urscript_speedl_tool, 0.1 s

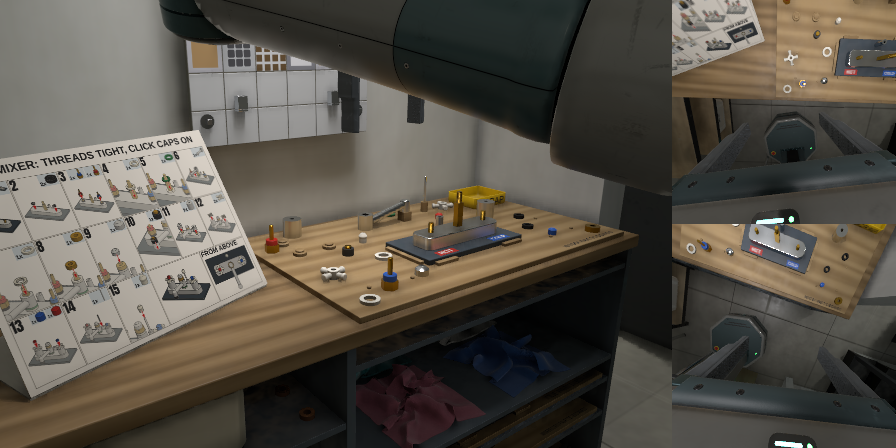R 502 46 954, 0 100 0, 71 0 71, 128. L 68 90 790, 0 100 0, 71 0 71, 128. Base. Camera 398, 0 29 96, 100 0 0

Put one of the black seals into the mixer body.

speedl(in_tool([-0.001, 0.000, 0.001, 0.00, -0.01, 0.00]), a=5) # right
rq_move(0) # right
speedl(in_tool([0.000, 0.001, -0.001, -0.01, 0.00, 0.00]), a=5) # left
rq_move(0) # left
set_base([0.000, 0.000, 0.00])
